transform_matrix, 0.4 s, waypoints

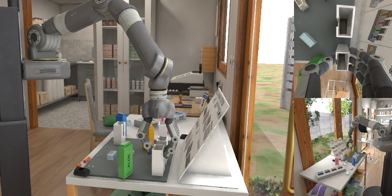R 365 -600 95, 3 -2 -100, 83 -56 4, 34, tips 0 -30 176, 30 26 178, 0 27 178, -30 27 178. Base. Camera -69 -1455 438, 41 90 -17, 91 -41 1
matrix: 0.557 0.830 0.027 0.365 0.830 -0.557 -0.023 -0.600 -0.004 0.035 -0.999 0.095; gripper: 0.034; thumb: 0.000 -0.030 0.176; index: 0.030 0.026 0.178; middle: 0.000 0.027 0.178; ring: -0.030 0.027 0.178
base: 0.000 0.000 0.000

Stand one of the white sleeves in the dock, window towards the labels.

matrix: 0.557 0.830 0.027 0.365 0.830 -0.557 -0.023 -0.600 -0.004 0.035 -0.999 0.097; gripper: 0.014; thumb: 0.000 -0.006 0.167; index: 0.030 0.014 0.174; middle: 0.000 0.013 0.174; ring: -0.030 0.013 0.174
